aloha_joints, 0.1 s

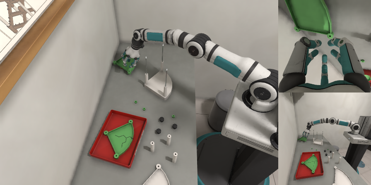R joints 13 75 34 17 54 -135, 874 -120 120, 33 17 -93, -42 91 1, 40, tips 0 -28 147, 27 -9 147, 17 22 147, -17 23 147, -27 -9 147. Torso joints 634. Base. Camera 233 787 1110, 34 -54 -77, -88 -48 -5
[0.220, 1.315, 0.595, 0.297, 0.948, -2.360, 0.25, 0.000, -0.028, 0.147, 0.027, -0.009, 0.147, 0.017, 0.022, 0.147, -0.017, 0.023, 0.147, -0.027, -0.009, 0.147, 0.634, 0.000, 0.000, 0.000]

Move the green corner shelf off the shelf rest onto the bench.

[0.220, 1.303, 0.606, 0.297, 0.951, -2.360, 0.25, 0.000, -0.028, 0.147, 0.027, -0.009, 0.147, 0.016, 0.023, 0.147, -0.016, 0.023, 0.147, -0.027, -0.009, 0.147, 0.621, 0.000, 0.000, 0.000]
